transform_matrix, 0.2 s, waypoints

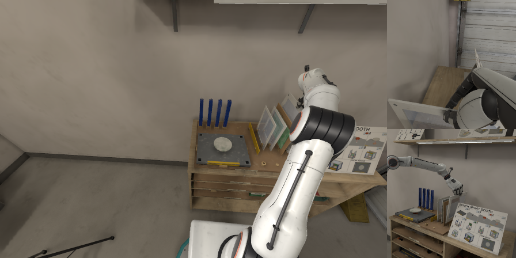R 794 -429 316, 52 4 -85, -12 -99 -12, 0, tips 21 56 176, 24 76 178, 9 64 89, -14 61 79, -31 60 72. Base. Camera 25 161 821, 72 6 -70, 8 -100 0
matrix: 0.846 -0.125 0.519 0.794 -0.168 -0.985 0.036 -0.429 0.506 -0.118 -0.854 0.316; gripper: 0.000; thumb: 0.021 0.056 0.176; index: 0.024 0.076 0.178; middle: 0.009 0.064 0.089; ring: -0.014 0.061 0.079; little: -0.031 0.060 0.072
base: 0.000 0.000 0.000

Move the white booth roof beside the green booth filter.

matrix: 0.845 -0.129 0.519 0.793 -0.163 -0.986 0.020 -0.429 0.509 -0.101 -0.855 0.300; thumb: 0.034 0.092 0.160; index: 0.029 0.044 0.163; ring: -0.015 0.061 0.079; little: -0.030 0.059 0.072
